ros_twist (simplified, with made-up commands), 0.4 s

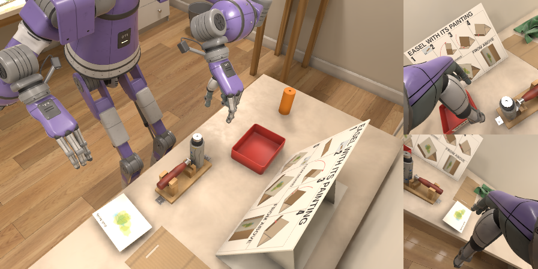R 317 -365 208, 0 0 -100, 100 0 0, 96, tips 15 -12 123, 21 106 124, 4 106 125, -13 107 122. L 498 -26 217, -3 -15 -99, -100 6 2, 46, tips 15 -3 125, 15 -84 126, 6 -43 74, -10 -40 66. Base. Camera 887 -520 803, -46 50 -74, 72 69 2

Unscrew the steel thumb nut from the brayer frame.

right_twist: {linear: {x: 0.000, y: 0.000, z: 0.000}, angular: {x: 0.00, y: 0.00, z: 0.00}}
right_gripper: {position: 0.096}
right_thumb: {thumb_x: 0.000, thumb_y: 0.000, thumb_z: 0.000}
right_index: {index_x: 0.000, index_y: 0.000, index_z: 0.000}
right_middle: {middle_x: 0.000, middle_y: 0.000, middle_z: 0.000}
right_ring: {ring_x: 0.000, ring_y: 0.000, ring_z: 0.000}
left_twist: {linear: {x: -0.012, y: -0.026, z: -0.040}, angular: {x: -0.60, y: 0.10, z: -0.27}}
left_gripper: {position: 0.034}
left_thumb: {thumb_x: 0.000, thumb_y: -0.020, thumb_z: -0.001}
left_index: {index_x: 0.001, index_y: 0.021, index_z: -0.003}
left_middle: {middle_x: 0.000, middle_y: 0.000, middle_z: -0.003}
left_ring: {ring_x: 0.000, ring_y: 0.000, ring_z: 0.000}
cmd_vel: {linear: {x: 0.000, y: 0.000}, angular: {z: 0.000}}
